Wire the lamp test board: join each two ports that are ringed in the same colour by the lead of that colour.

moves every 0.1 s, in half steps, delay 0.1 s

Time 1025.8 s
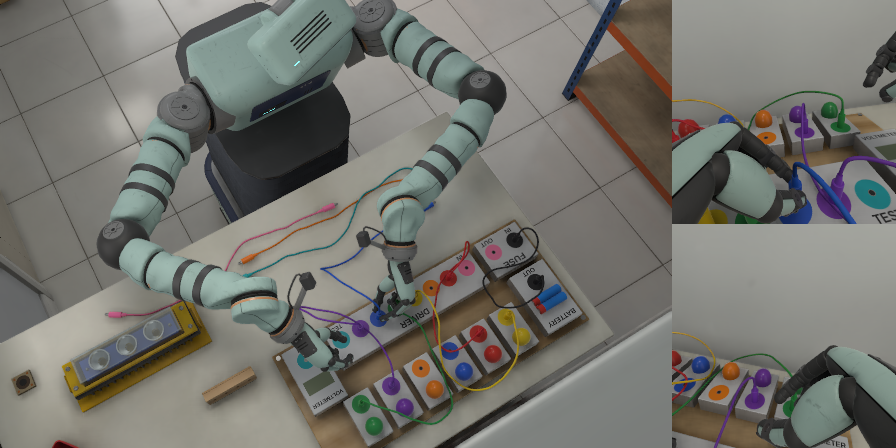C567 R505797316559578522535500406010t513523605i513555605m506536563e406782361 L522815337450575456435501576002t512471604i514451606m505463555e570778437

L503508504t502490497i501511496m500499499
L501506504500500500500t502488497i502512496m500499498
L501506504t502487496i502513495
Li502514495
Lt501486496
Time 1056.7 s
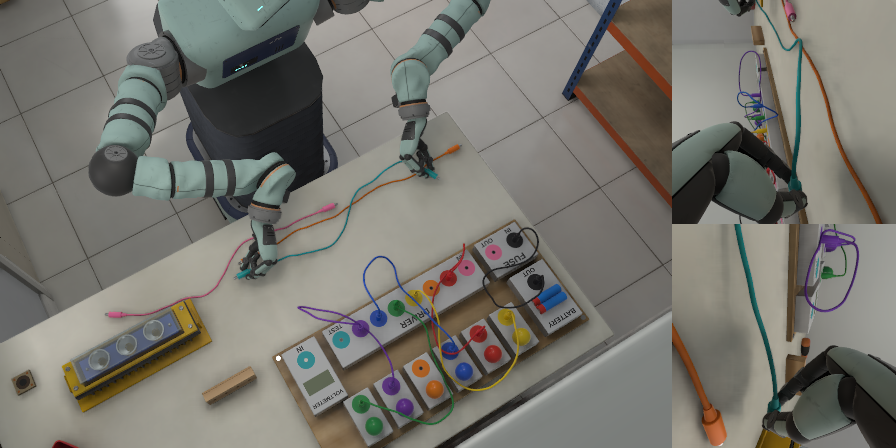C567 R456823362439569462547493412001t512530605i513551605m506537554e401770391 L548820416556571456550514586002t512472604i514452605m505463554e577777515

R510436510512502477500m500500501 L482436493501476528500t501495499m500500501
R510436510514502475500 L482440493501478528500
R510440512513502473500t501505499 L483446495499478529500e487472484
R511444514511502474500 L483450495499476529500
R509450515512502475500 L483454495499478529500
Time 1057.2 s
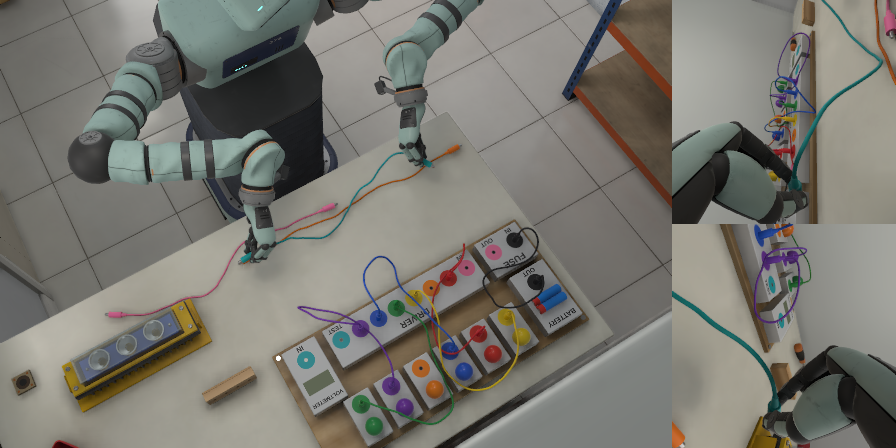C567 R459808365455584471545493411001t512531605i513551605m506538555e394763395 L543806415544583466527523593002t512472604i514452605m505463555e574769512

R509454515514502475500 L483458495499478529500
R509460515514502475500 L483462495499478529500
R509462515511502474500 L483466497499478529500
R509464515511502474500 L483468497501478528500
R509468515514502475500 L483470497501478528500
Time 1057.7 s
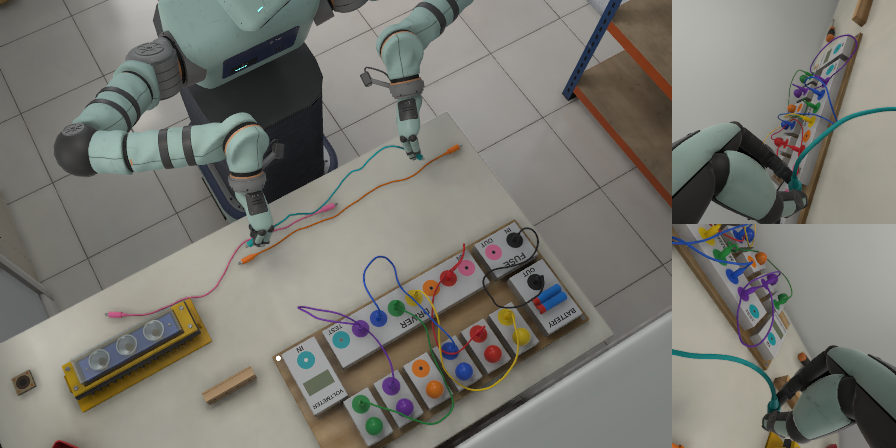C567 R464796369479596484541494409001t512530605i513551605m506538555e389761397 L538795413523594474496527596003t512472604i514452605m505463555e571763508

R509472517514502475500 L483472497499478529500
R509472517513502473500 L483474497499476529500
R507474517513502473500 L484476499499476529500
R507478515513502473500 L482478499499478529500
R509480517514502475500 L482482499501478528500
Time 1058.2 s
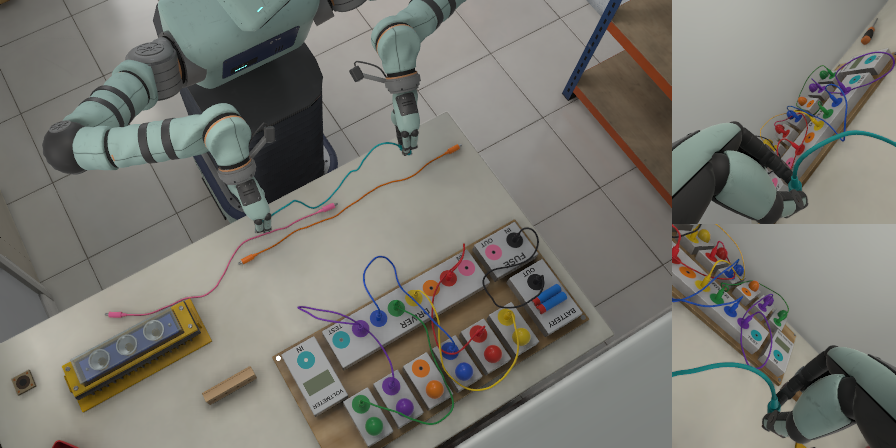C567 R467789373503600497538496408001t512530605i513551605m506538555e383761398 L533789412501597477468522592003t512472604i514452605m505463555e568759505

R509482517512502475500 L483482497501478530500
R507482517511502474500 L484484499500478531500
R507484517513500473500 L482486499499478529500
R507486517514500475500 L482486499499478529500
R507488517512502475500 L484488501499480527500
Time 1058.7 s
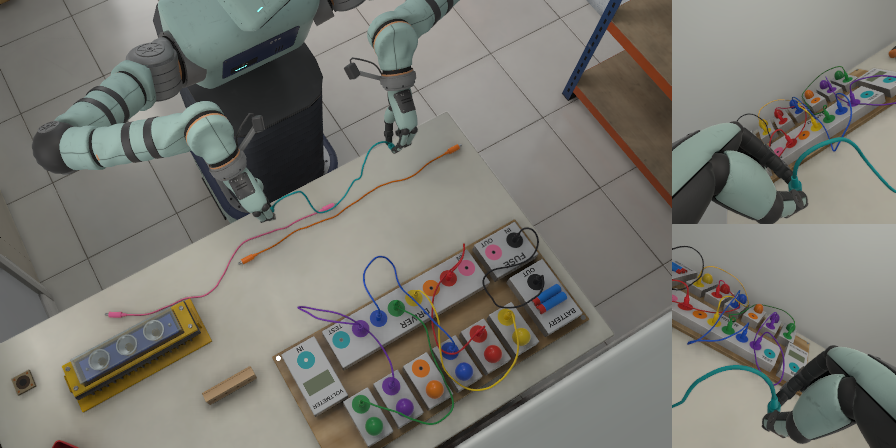C567 R470785378525596507536498407001t512530605i513551605m506538555e378763399 L528785411481595476447510584003t512472604i514452605m505463555e566756503

R506492513511502480500 L488490502500484520500
R506494511508500488500 L490492502501490514500
R503494506503500493500 L494496501501494508500
L498498502500498502500
R498498502500500500500 Lt500494498i501504499m500500501
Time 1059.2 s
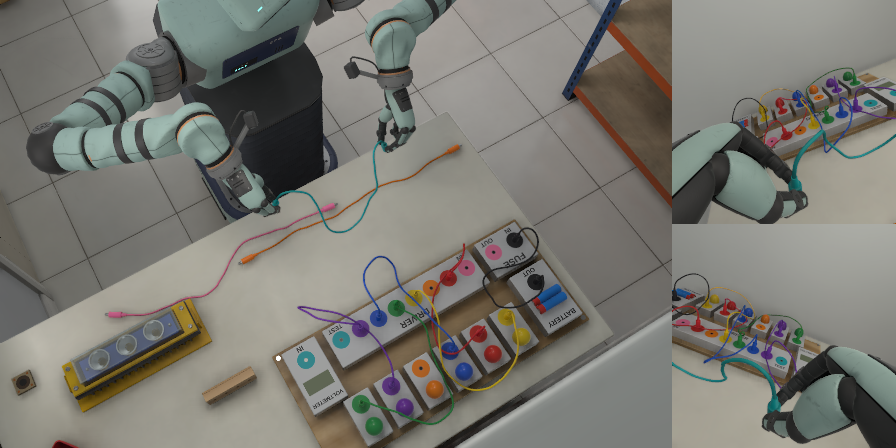C567 R472783380540590515535500406001t512530605i513551605m506538555e374765400 L524783411468591473435500576003t512472604i514452605m505463555e565755502

hold
hold
hold
R501496504
hold
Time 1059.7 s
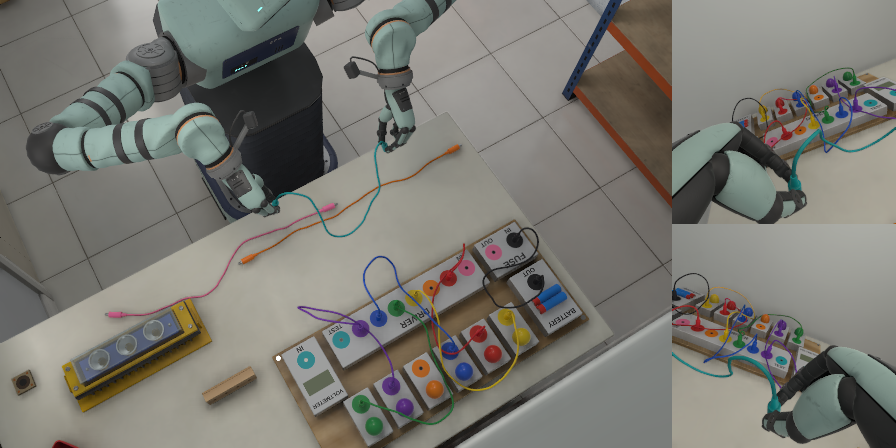C567 R472784380540591515535500406001t512530605i513551605m506538555e374765400 L524784411468591473435500576002t512472604i514451606m505463556e565755502

hold
R500498502
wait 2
B500497500
B500487500
B500473500
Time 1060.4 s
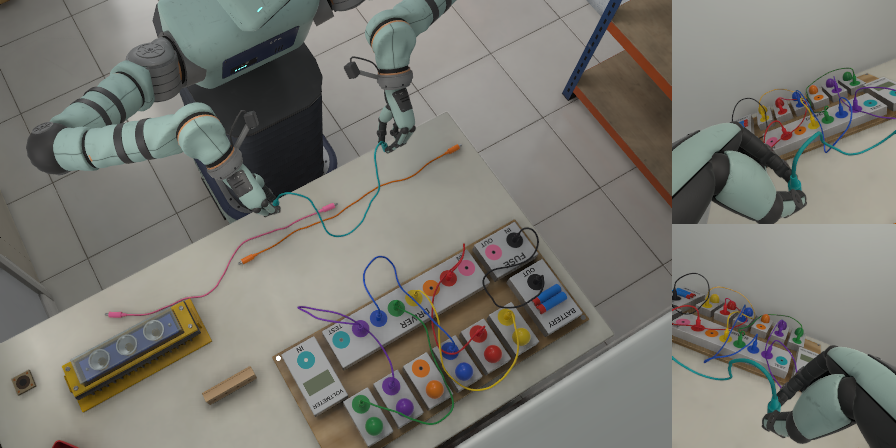C567 R472784380540591515535500406001t512530605i513551605m506538555e374765400 L524784411468591473435500576002t512472604i514451606m505463556e565755502

B500459499
B501450499
B501444499
B500441499
B500443499
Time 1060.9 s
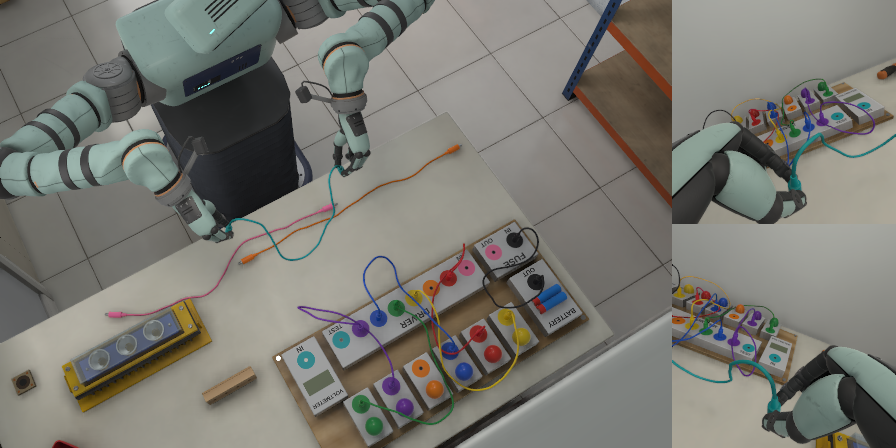C567 R449784366540591515535500406001t512530605i513551605m506538555e354765388 L501784397468591473435500576002t512472604i514451606m505463556e545754490

B501448499
B501457499
L505498503 B500469500
Rt500506498i500496499m500500501 B500482500
hold
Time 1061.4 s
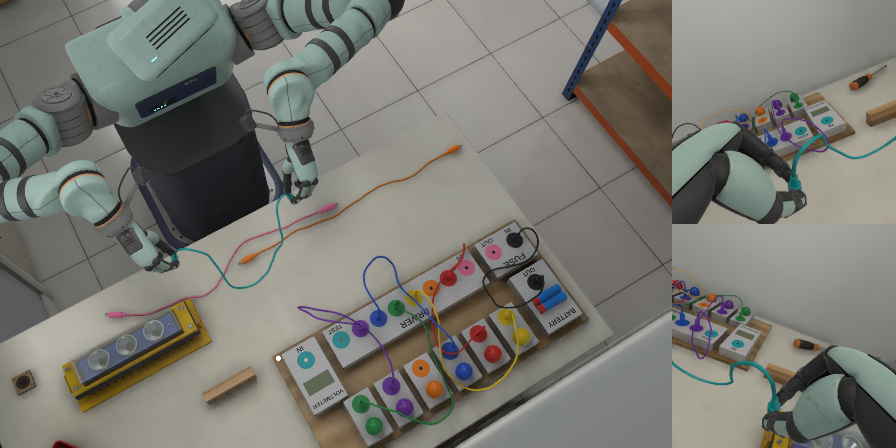C567 R428784354540590515535500406001t512530605i513551605m506538555e332765375 L480784384468591473435500576002t512472604i514451606m505463556e523755477

hold
hold
hold
hold
hold
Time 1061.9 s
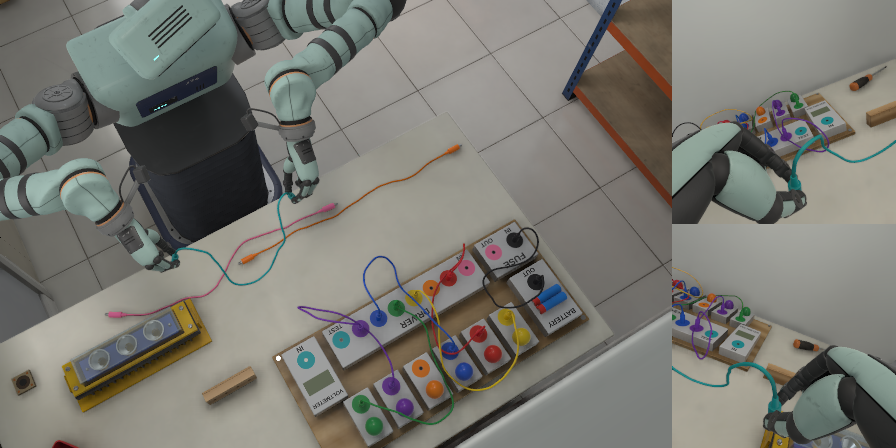C567 R428784354540591515534500406001t511531604i513551605m506538555e330765374 L480784384468591473436500576002t512472604i514451606m505463556e521755476

hold
hold
hold
hold
R505500493 L502498491t501496499i500506498
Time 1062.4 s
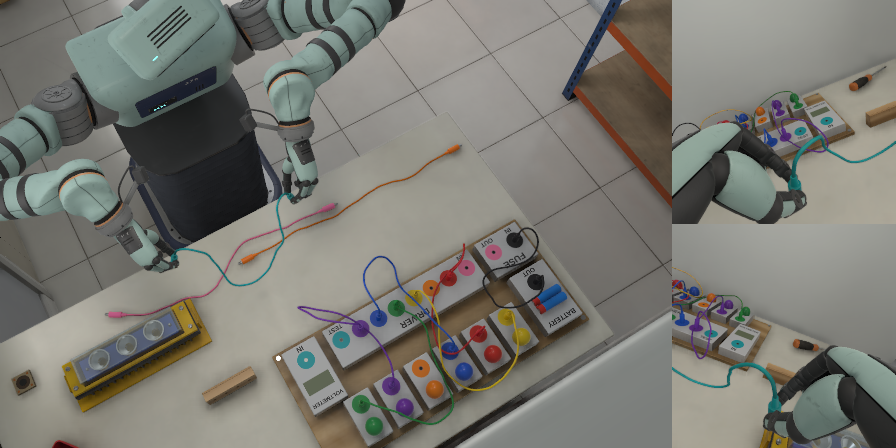C567 R428784354540591515534500406001t511531604i513551605m506538555e330765374 L480783384468591473436500576002t512472604i514451606m505463556e521755476

R515502483502500498500 L509502480498500502500
R529506470501500496500 L517506462497500505500
R540510462501500494500 L525508447494500503500
R543512456502500491500i501494498 L528510440495500505500t501495499
R543510456502500491500t501507498i501493498m500500499 L527510438495498505500t501493499i501507498m500500499
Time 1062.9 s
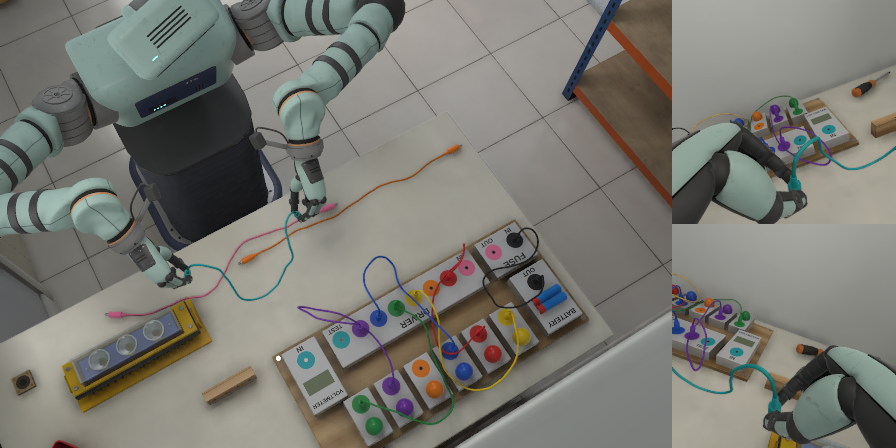C567 R436786346543589516535500406001t511531604i513551605m506538555e336767371 L485786374465589471436500577002t512472604i513452605m505463556e521757471

R541510456501500492500t501508497i501492498 L527512438495498505500t501492498i501509497m500500498
R541510456501500492500t502510497i502491498m500500498 L527514436493500505500t501491497i502510497
R543512458501500494500t502511496i502490497 L529516434493500505500t501490496i502511496m500499498
R545512455501502494500t502511496i502488496 L530518433493500505500t501488496i502512496
R543512456502502491500 L529520434493498505500
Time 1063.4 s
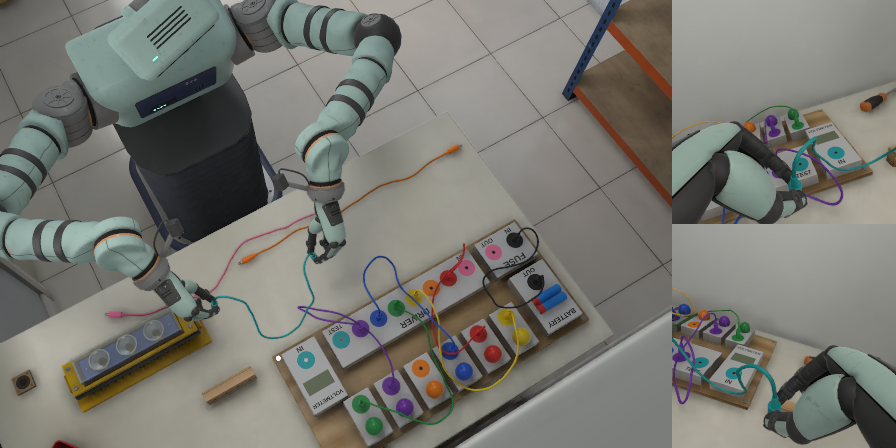C567 R448790333548586518535500406000t511531604i514551605m506538554e346771366 L492790355460586468436499577002t512472604i514452605m505462553e520764459

R543510456502500491500m500500499 L529522434493498505500
R543510456501500492500 L529524434493500505500
R543510456501500492500 L527530438493500505500e472536446
R543512456501500492500e558518495 L526534442493498505500
R543512456501500492500 L523536447492498503500
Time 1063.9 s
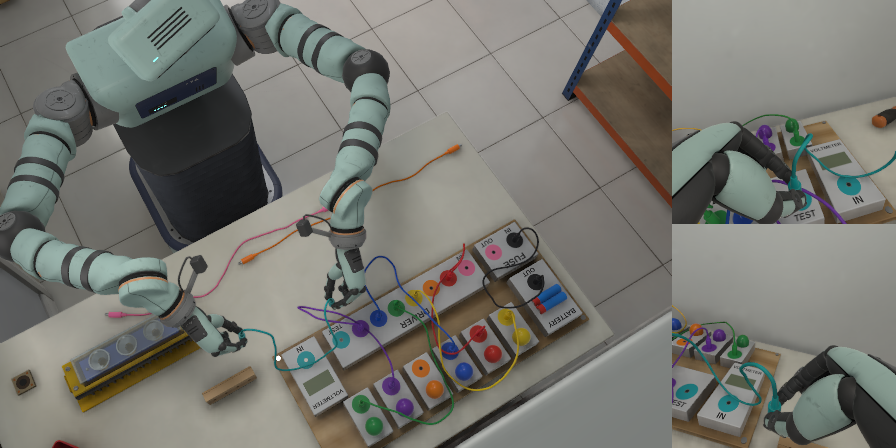C567 R460794320554582521535501406000t511531604i514550605m506538553e360777363 L500798336456582464436499577002t512472604i513452606m505462553e514773446

R543508458501502492500 L517542458494498503500
R541508460501502494500 L513546471494500503500
R531506468501500494500 L508536486t501491497i502510496
R521504482 L502522498t501494499i501506498
R507500495 L498506502498498500500t501495499i501505498m500501501
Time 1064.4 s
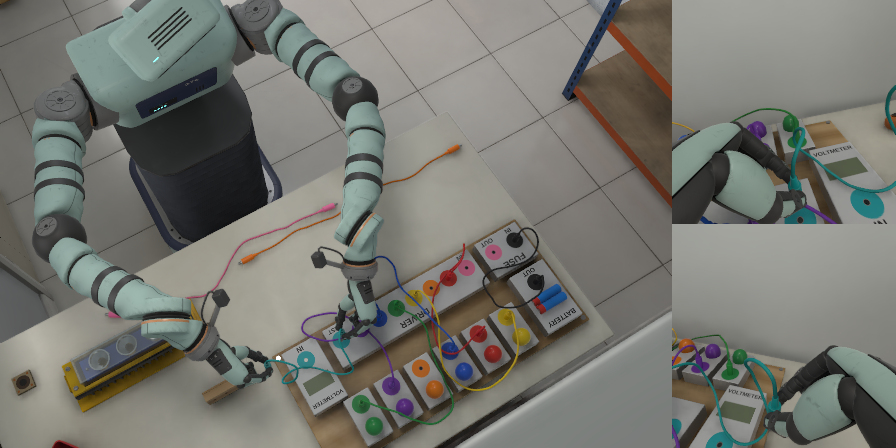C567 R471797308558578523536501407000t511531604i514550605m506538553e376781363 L504810327453579461436500576002t512472604i514453605m505462553e509783437

R500496502t502508498i501492498 Lm500501502
Rt502504499i500495499m500500501
L499498504
Rm500500502
Ri501495498
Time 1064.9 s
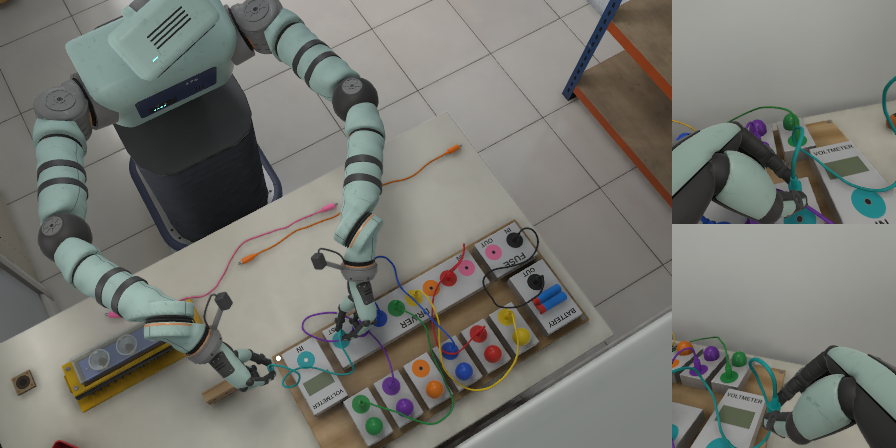C567 R471797308559578522535500406001t512530604i513551606m506537553e379782364 L504810327453579460435500576002t512472604i514452605m505463555e509784437

R497496505 L497496505
L497496507
L497496507
hold
hold
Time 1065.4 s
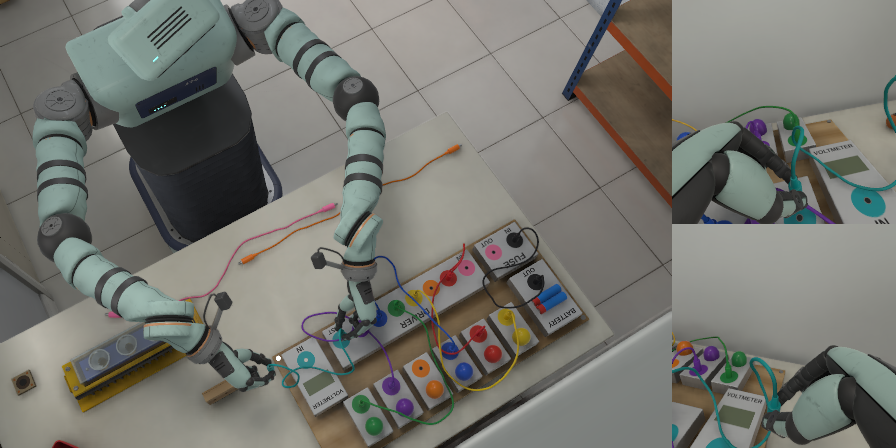C567 R471797308559578522535500406001t512530604i513551605m506538555e379782364 L504810327454579460435500576002t512472604i514452605m505463555e509784438

L496506503
L496514503502500498500
L498518502
Rt500505498m500500501 L498516502
L499512504
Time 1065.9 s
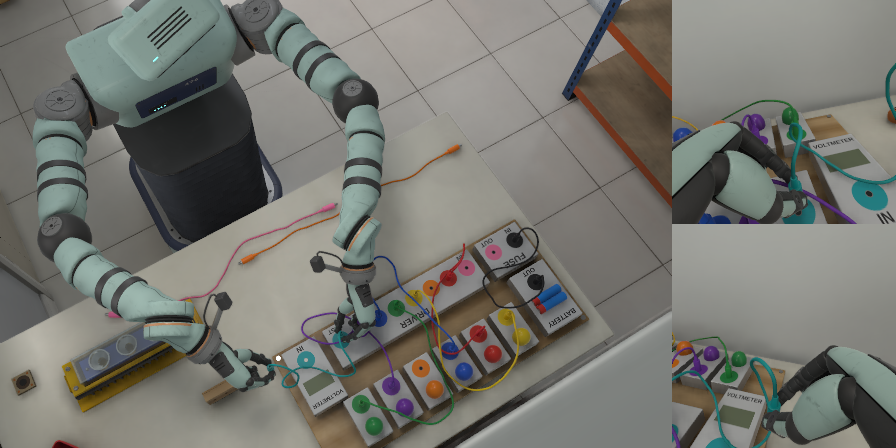C567 R471797308559578522535500406001t512530604i513551605m506538555e379782364 L504813327454580461435500576002t512472604i514452605m505463555e509785437

L499508504
L499506504i500506498m500500501
L499506504t501493498i501508498
L501506506t501491497i501509497m500500499
L501508506t502490497i502510496
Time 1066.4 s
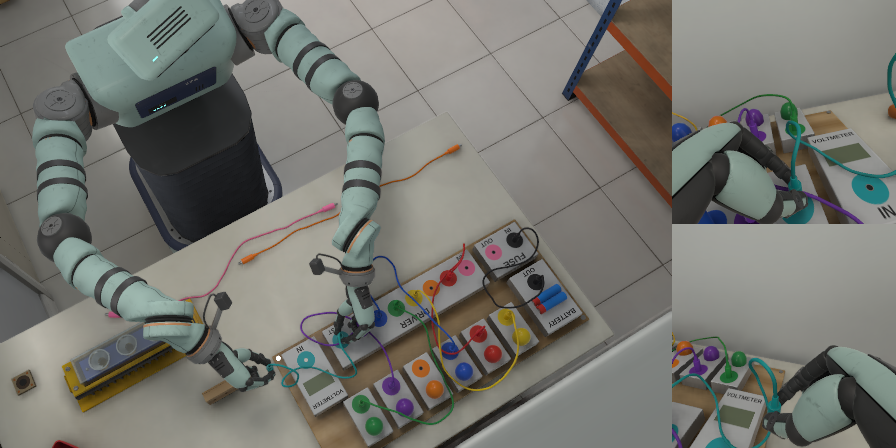C567 R471797308559578522535500406001t512530604i513551605m506537555e379782364 L504816327454580460435500576002t512472604i514453605m505463555e509786437

Lt501489497i502511496m500499498
Lt501487496i502512495
hold
hold
L498496502i502512496
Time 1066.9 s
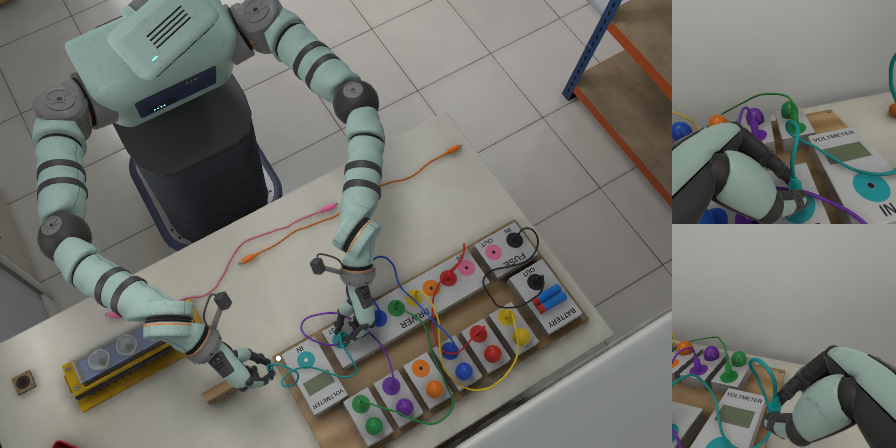C567 R471797308559578522535500406001t512530604i513551605m506537555e379782364 L504816327454580460435501576002t513472604i514453605m505462553e510787437

L498490502
R499496504 L501488504
hold
L499494506t501491498i502509497
L499498506t501494499i501506498
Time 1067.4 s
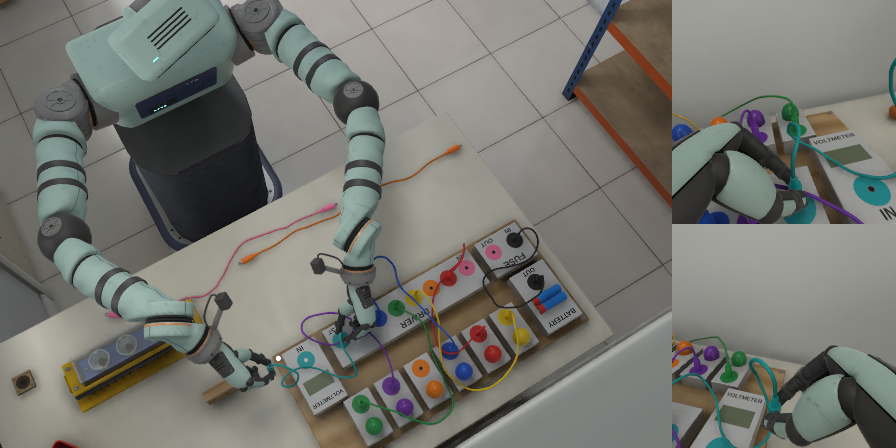C567 R471797308559578522535500406001t512530604i513551605m506537555e379782364 L504815327454580461435500576002t513472604i513453606m505462553e510786437

L499504504m500501501
L499506504m500501502
L501506504
L501506504t500491498i501508498
L499506504t500490497i501509497
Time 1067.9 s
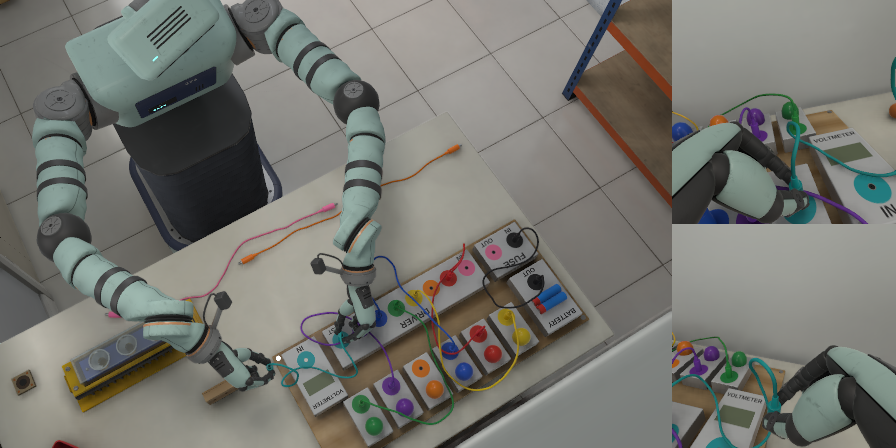C567 R471797308559578522535500406001t512530604i513551605m506537555e379782364 L504816327454580460435501576003t513473605i514453606m505463554e510786437

Lt500489496i502511496m500500499
Lt500487496i502512495
Lt500486496i502513495
Lt501483495i503516494
L501508504t502478491i504521490
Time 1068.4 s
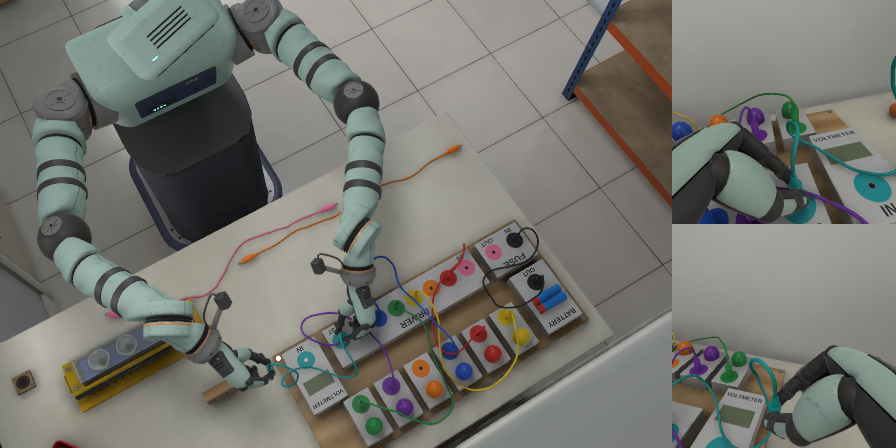C567 R471797308559578522535500406001t512530604i513551605m506537555e379782364 L504816327454580460435501576002t513472605i513453605m505463554e510787437

L503512504t502477491i503523489m500499499
L503514504
L500516502
L498516502
hold
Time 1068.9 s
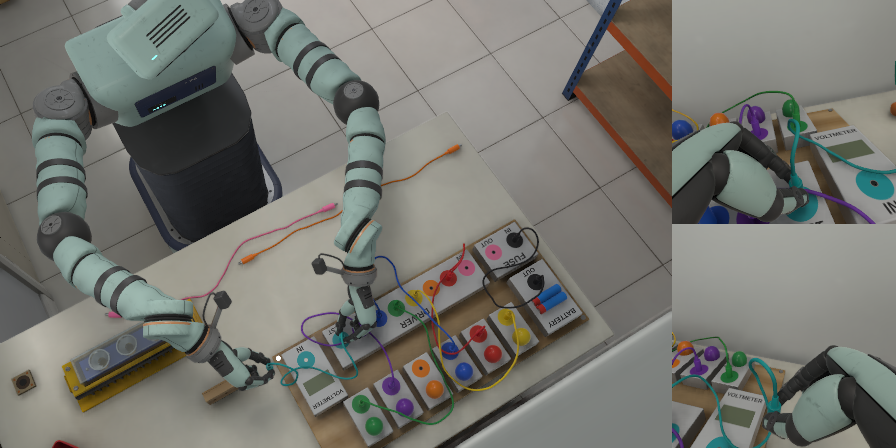C567 R471797308559578522535500406001t512530604i513551605m506537555e379782364 L504817327454579460435501576001t514471605i515453606m505462553e510787437

hold
L498516500t501475489i504525487
L498518500t501474488i504526486
L498518500
L498520500
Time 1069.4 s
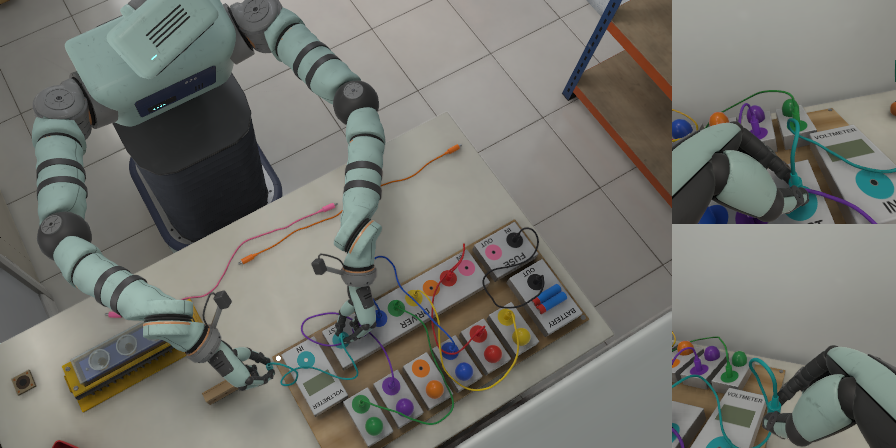C567 R471797308559578522535500406001t512530604i513551605m506537555e379782364 L504818327454579460435501576001t515471604i514453606m505462553e510788437

hold
hold
hold
hold
L496518503
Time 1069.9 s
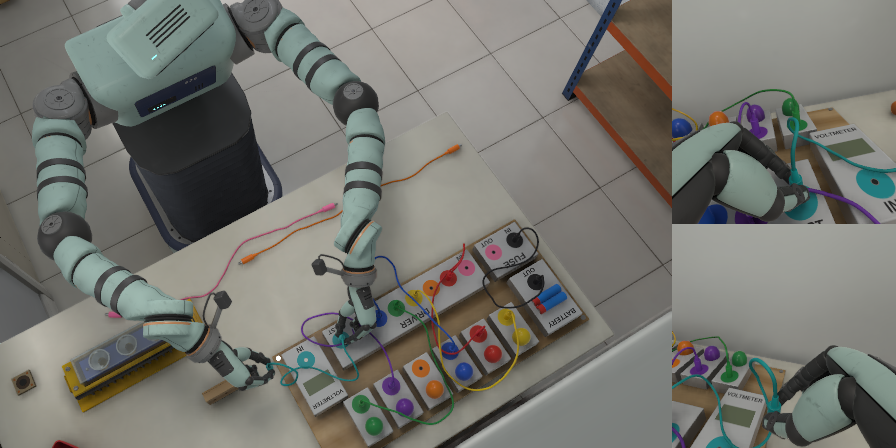C567 R471797308559578522535500406001t512530604i513551605m506537555e379782364 L504818327454579460435501576000t516470604i514452606m505462553e510788437

L494518503
L496520503
hold
L496514503
hold
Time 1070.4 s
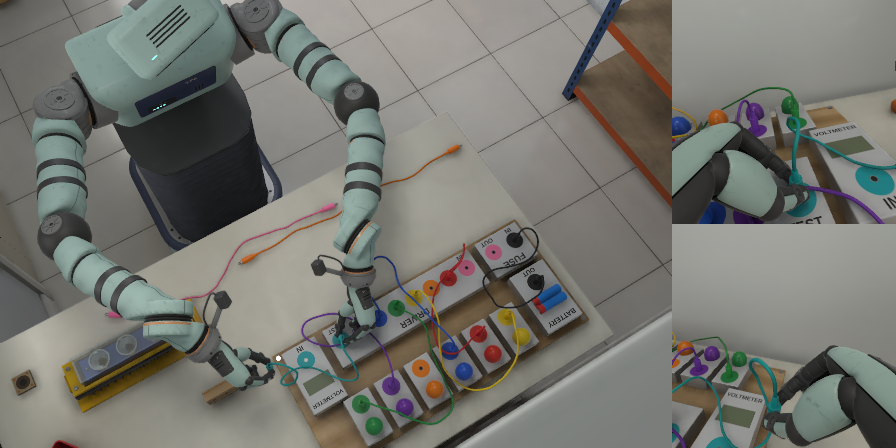C567 R471797308559578522535500406001t512530604i513551605m506537555e379782364 L504819327454579460435501576000t516470604i514452606m505462552e510788437

hold
R505498505 L498508502t499479491i504524488
R509498506 L498502502t499481492i504522490
R514496512 L496500503t499483494i503520492
R521496516 L496498503t499484494i503519492
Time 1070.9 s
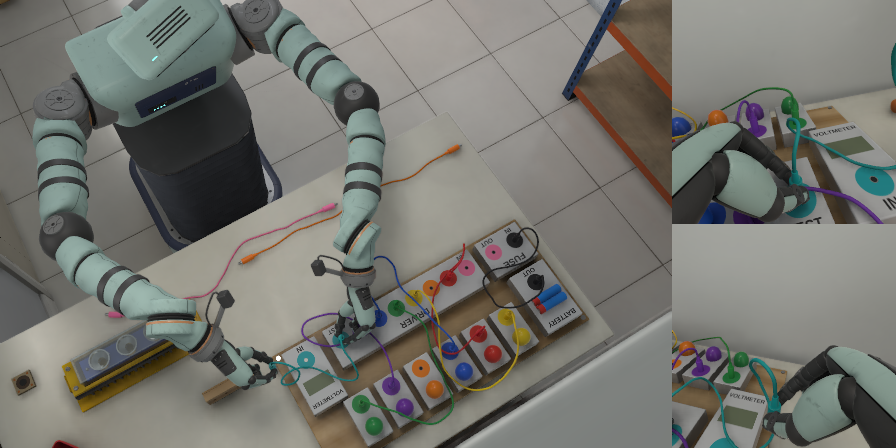C567 R473797309559578522535500406001t512530604i513551605m506537555e380782364 L504819327454580460435501576001t516470604i513452606m505462553e510788437

R524498520 L497498505t499489496i503513495m500501502
R524500520 L497496505t498498499i500501498m500500505
R524504520498500502500 Lt498505500i498493499m500501508
R524508518 L499494504t498506500i498492499
R522514518 L503490508t498506500i498493500m500500506
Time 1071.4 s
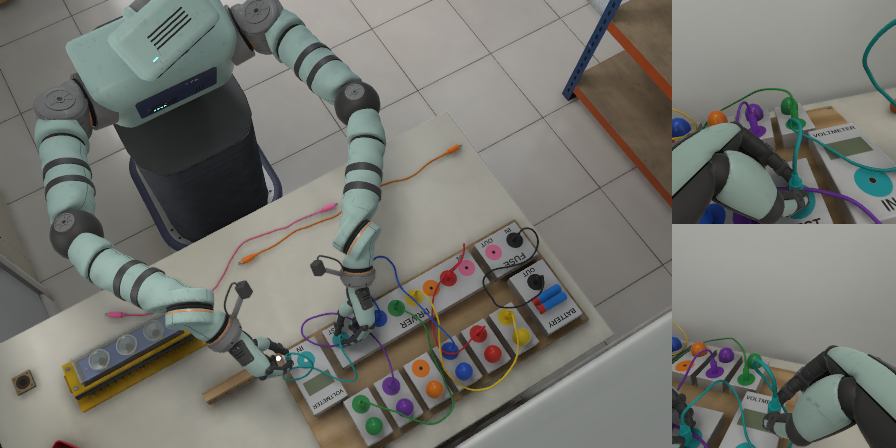C567 R480798313558579522535500406001t512530604i513551605m506537555e384781365 L504818327454580461435500576005t514474604i514449605m506463559e510788437

R517520517 L508484511t499503500i499497500m500500505
R515522514 L513466518
R510522512 L518446521t500499500m499500502
R506522511 L518428521e497470505
R503524508 L515420518m500500499
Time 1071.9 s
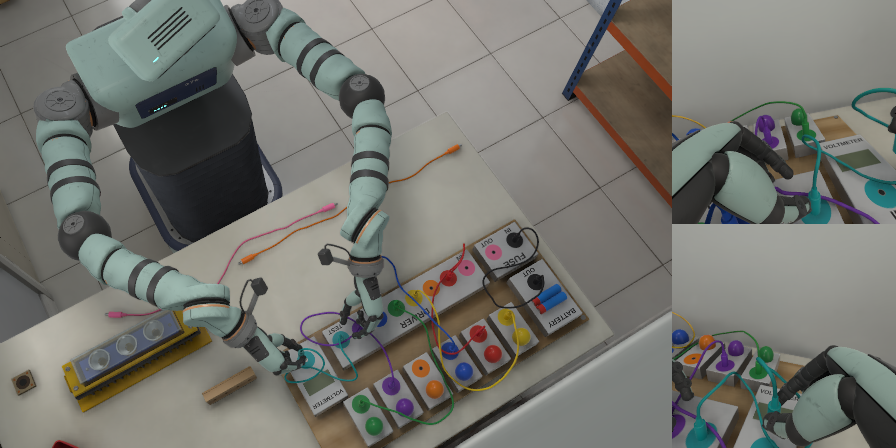C567 R485804316558579522535500406001t512530604i513551605m506537555e387783366 L508809330454580460435500576011t513477604i513444605m505463565e512784440

R499524504 L530436521498500502500
R499522504 L544462527497500505500m500500498
R501516504 L539480523
R499508504500500502500 L526492518498500502500
R496502503 L510496510
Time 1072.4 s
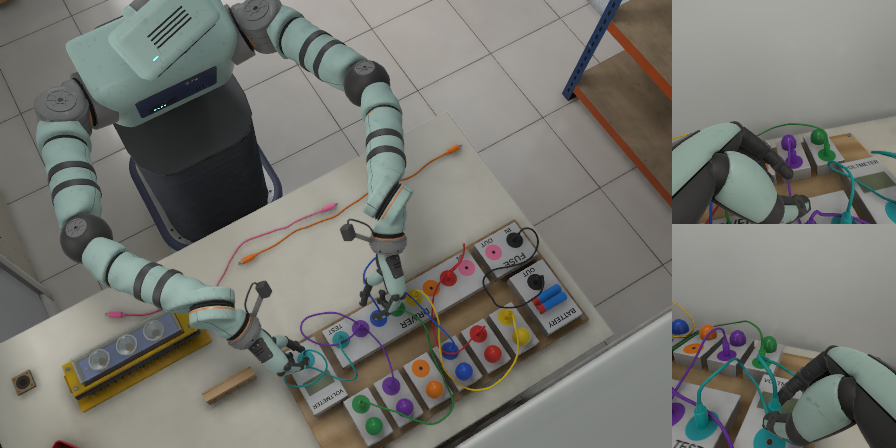C567 R485810316558579522535500406001t512530604i513551605m506537555e386786365 L516797335453578459435500576011t513477604i513444605m505463563e515779444

hold
hold
hold
hold
hold
R497500505493500495500
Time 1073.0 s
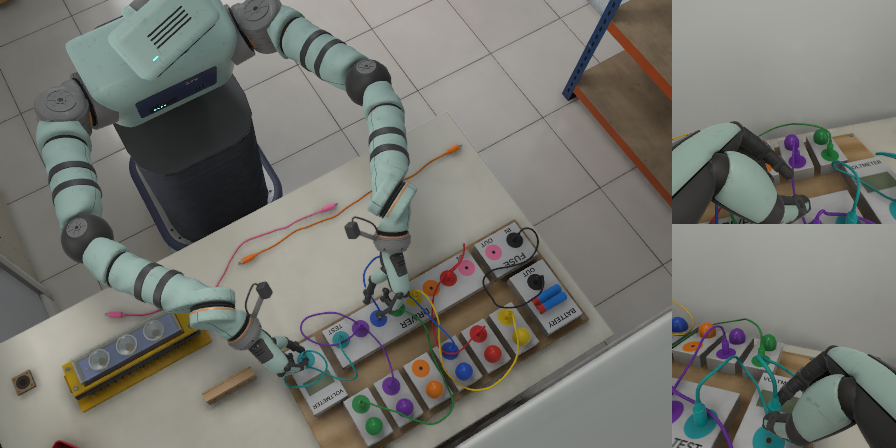C567 R485810316557579522535500406001t512530604i513551605m506537555e387787365 L518797335452578459435500576011t513477604i513444605m505463563e515780445

R497506507486500490500
R497512507488500492500
R497516505493500495500e495508497
R499516504495500497500
R499512504
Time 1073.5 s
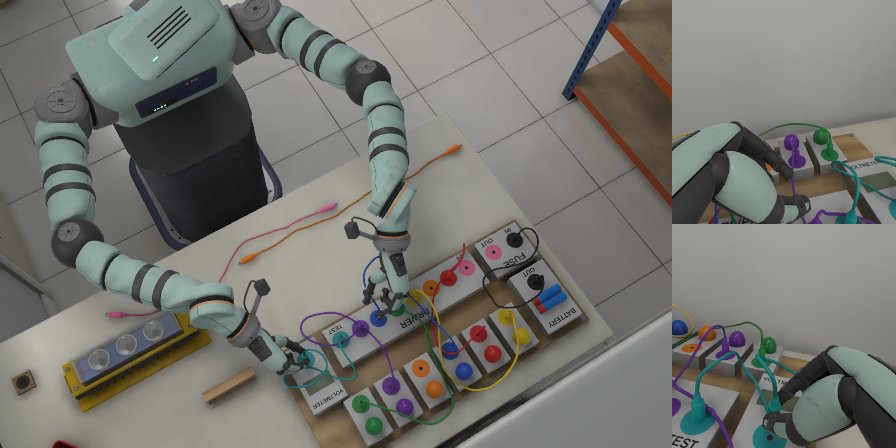C567 R485813317561577515535491407001t512530604i513551605m506537555e382788364 L518797335452578459435500576011t513477604i513444605m505463563e515780444

R496508503
R496504503
R497504505
R499506504
R498506502
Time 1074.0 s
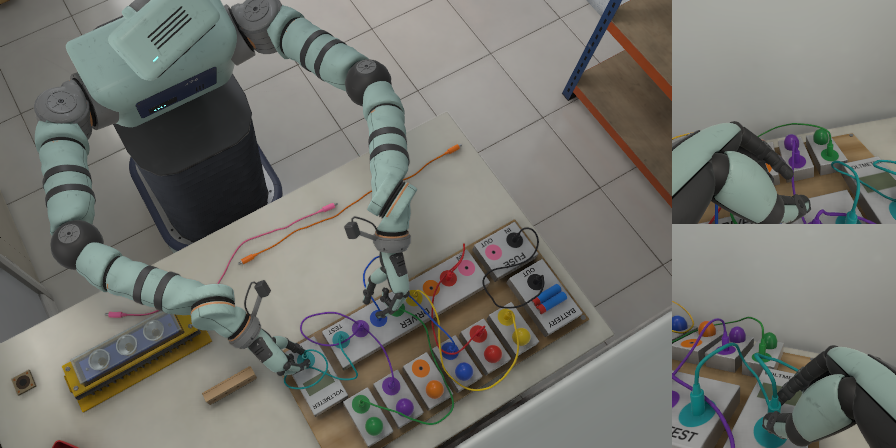C567 R485816317562577515535490407001t512530604i513551605m506537555e382789363 L518797335452578459435500576011t513477604i513444605m505463563e515780444

R498506502t500505499i501494498
Rt500506499i501492498m500500499
Rt499507498i501491497
Rt500509497i501491497m500500498
Rt500511496i502490496
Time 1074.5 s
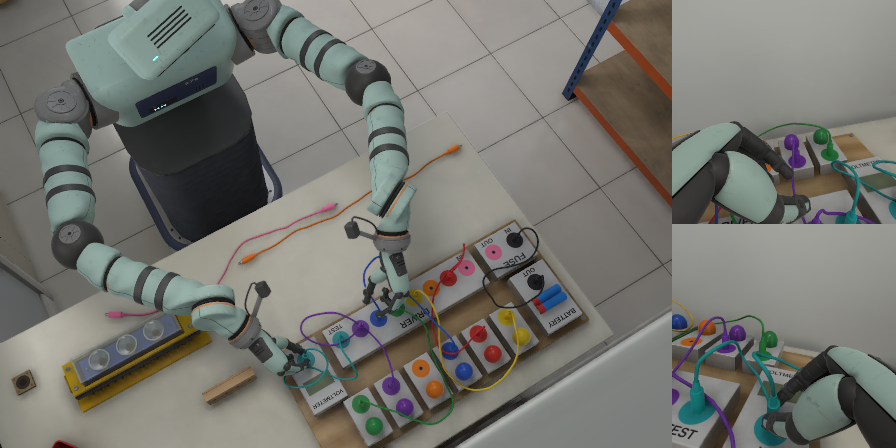C567 R485817317562577515535490407001t512530604i514550605m506537555e382790363 L518797336452578459435500576011t513477604i513444605m505463563e515780444

R498500502t500512496i502489496
R498494502
R496486503
R497486505t500510497i501491497m500500499
R497490507t501506498i500495498
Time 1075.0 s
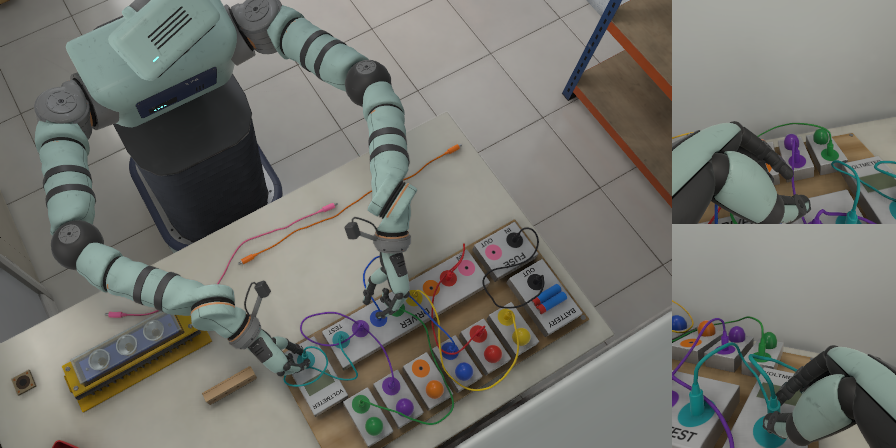C567 R485816317562577515535490407000t511530604i514549605m506537553e382789363 L518797335452578459435500576011t513477604i513444605m505463563e515780444

R497496505t502505499i500496499m499500501
R497500505
R497504505m500500502
R498504502
R498504502
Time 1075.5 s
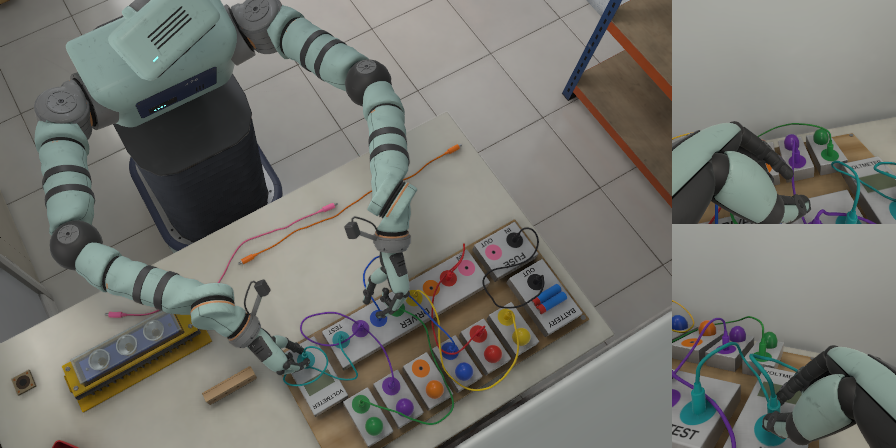C567 R485817317562577515535490407001t511530605i514551605m505537554e381789363 L518797335452578459435500576011t513477604i513444605m505463563e515780444

R497504505
Ri500494498
R498502502t500507498i500493498
Rt500508497i501492497m500500499
Rt500510497i501491497
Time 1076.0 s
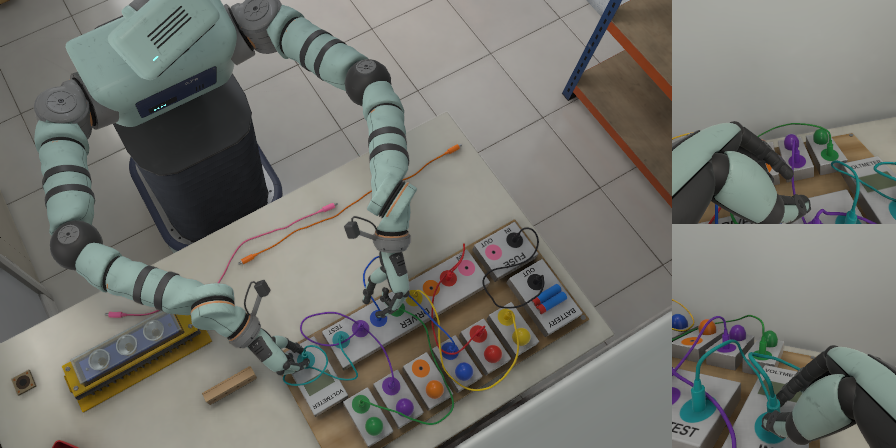C567 R485817317562577515535490407001t512530605i513550605m506537555e381790363 L518797336452578459435500576011t513477604i513444605m505463563e515780444

Rt501513496i502488496
R499506504t502520492i503482492
R499510504t502521491i504481491m500500499
R498512502
R498514500
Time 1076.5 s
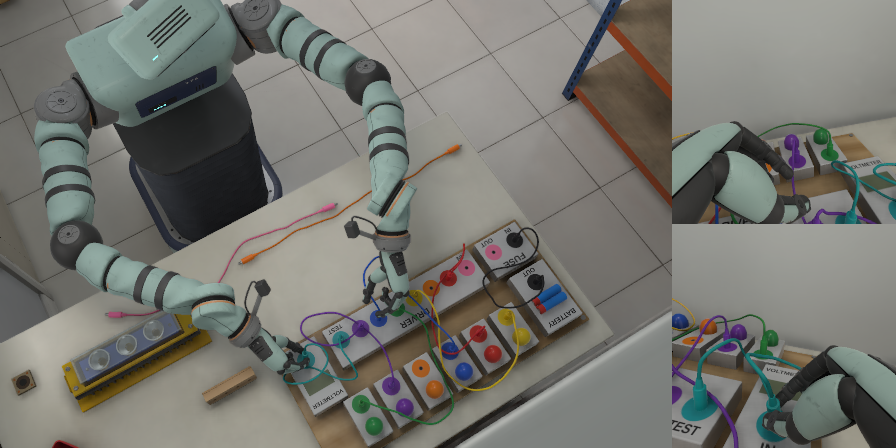C567 R485818318562577515535489407000t512531604i513549604m506537554e381790363 L518797336452578459435500576011t513477604i513444605m505463563e515780444

R498514500
hold
R498510498
hold
hold
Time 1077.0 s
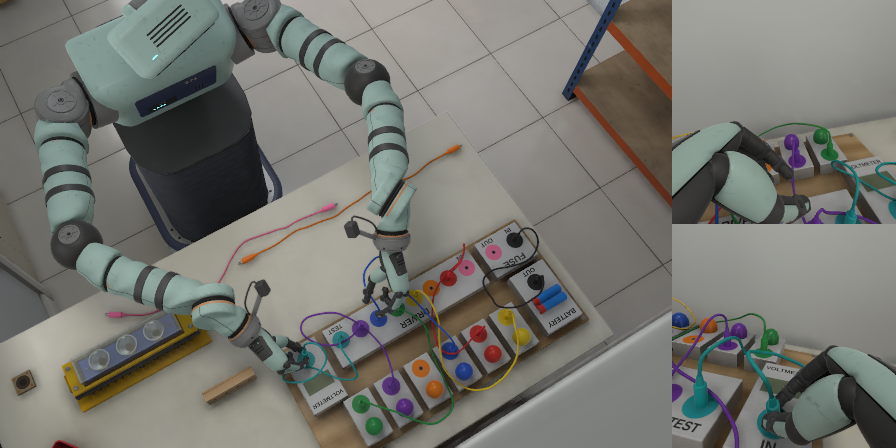C567 R485818318562577515535489407000t512530605i514548604m506537553e381791363 L518797336452578459435500576011t513477604i513444605m505463563e515780444

hold
R499510494509500504500
R501510492515500505500t501522491i503483493
R503510493515500505500
R501510494513500504500
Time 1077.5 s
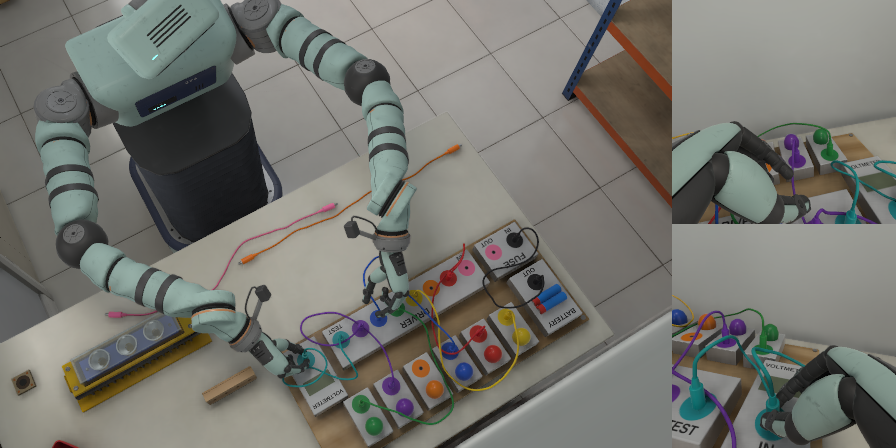C567 R485819317561577520535497406000t514530605i515548604m506537553e383791364 L518797336452578459435500576011t513477604i513444605m505463563e515780444

R500510498509500502500
hold
hold
R498510500t498524489i500481491
R496512501t499525488i501480490
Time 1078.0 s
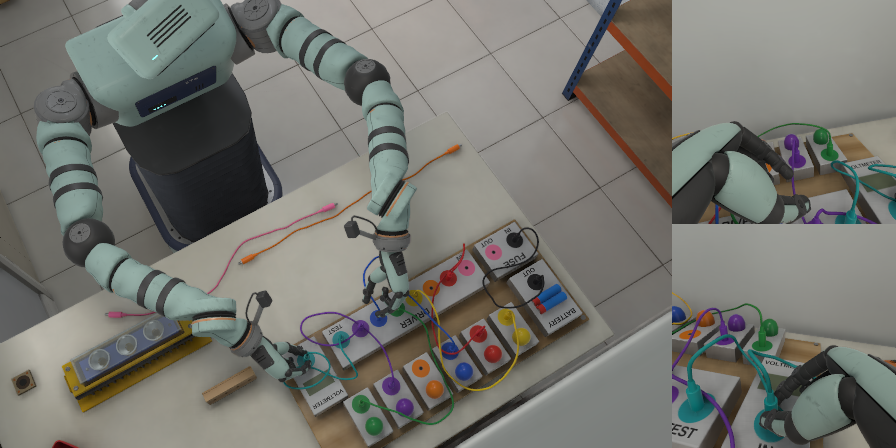C567 R485819316560576524535502406000t515530605i517548604m506537553e386792365 L518797336452578459435500576011t513477604i513444605m505463563e515780444

R496514503i501479490
Rt499525489
R498514500
hold
R500514502t498523490i505477489
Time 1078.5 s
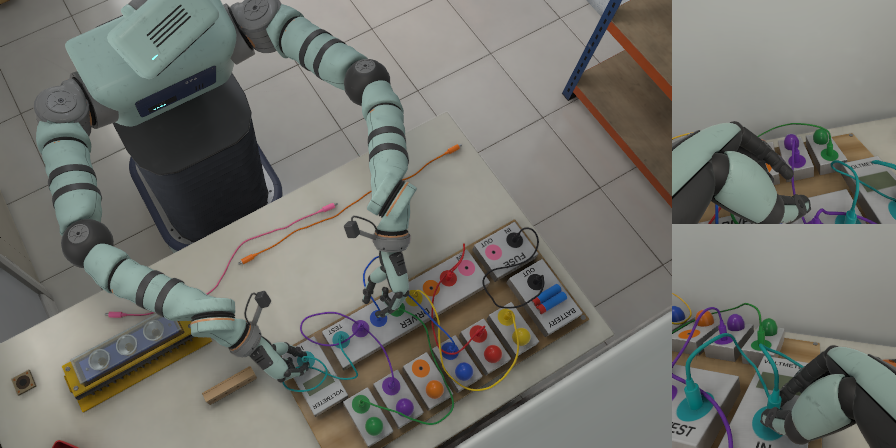C567 R485819316560576524535502406000t515532604i513550605m506537553e386792364 L518797336452578459435500576011t513477604i513444605m505463563e515780444

hold
hold
R499506504
R499502508t497516493i503483493
R499500506t499506498i501494498
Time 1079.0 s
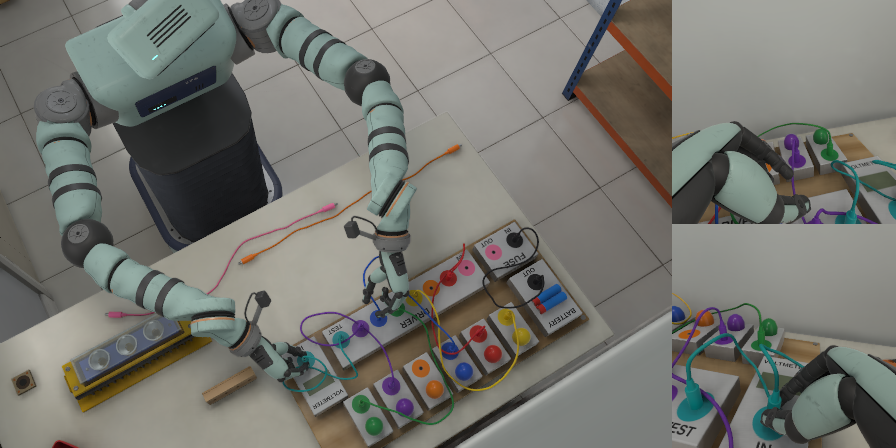C567 R485819316560576524535502406000t514532604i513550605m506537553e386792364 L518797336452578459435500576011t513477604i513444605m505463563e515780444

R499500506t501499500i500501500
R497500507t501499500i500501500
R497498505t501498500i500501500
R490492500t500498500i500501500
R481486497t500496500i500503500
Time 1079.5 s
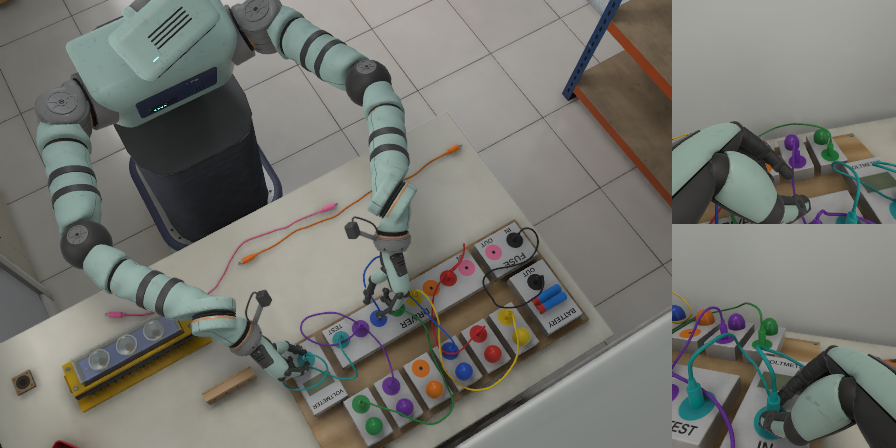C567 R485819316560577524535502406003t515529604i513552605m506537553e385791364 L518797335452578459435500576011t513477604i513444605m505463563e515780444

R471480495
R464474490t499496500m500499503
R466466490m500499506
R470458491t498498500m500499507
R481458495
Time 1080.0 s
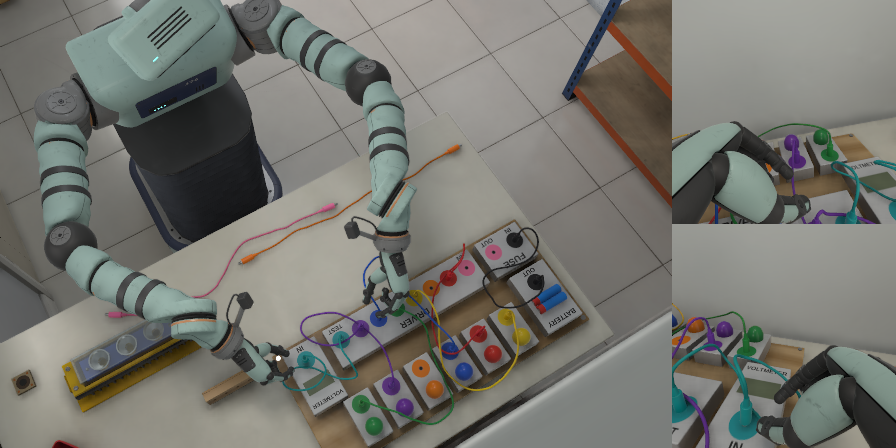C567 R477812313560576524535502406009t514524604i513555605m506536557e379789363 L518797335452578459435500576011t513477604i513444605m505463563e515780445

R490462500m499501503
R496476503m499500502
Rm500500502
R498498502
hold
hold
